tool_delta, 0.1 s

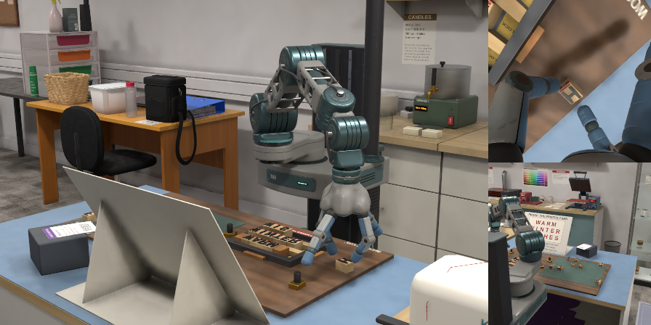R 212 529 1331, 0 100 0, 69 0 -72, 41, tips 0 -30 158, 124 0 138, 0 30 157, -123 0 138. Base. Camera 585, 0 24 97, 100 1 0

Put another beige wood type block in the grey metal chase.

R501501513500500500489t500506500i500500500m500495500r500500500 B500500500
